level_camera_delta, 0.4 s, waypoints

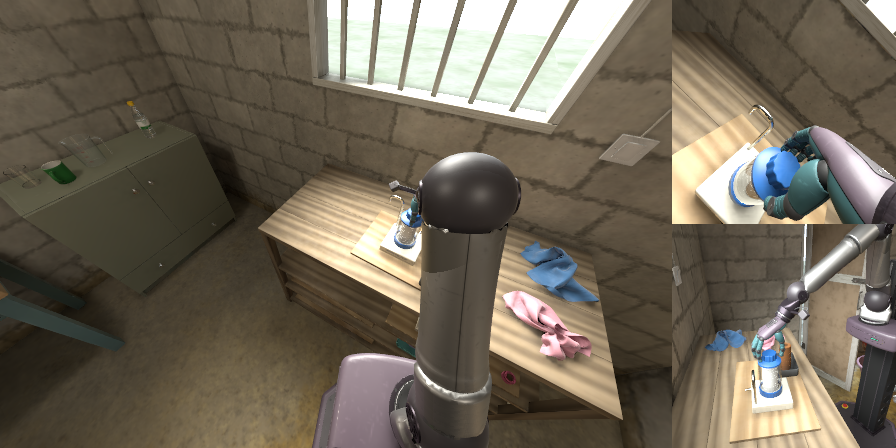R 282 588 564, 0 100 -2, 36 2 93, 65, tips 15 7 125, 21 87 126, 4 86 126, -12 87 122, -28 89 109. Base. Camera 796, 0 75 66, 100 0 0

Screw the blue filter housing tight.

R502496501501420501500t500500500i500500500m500500500r500501499l500499500
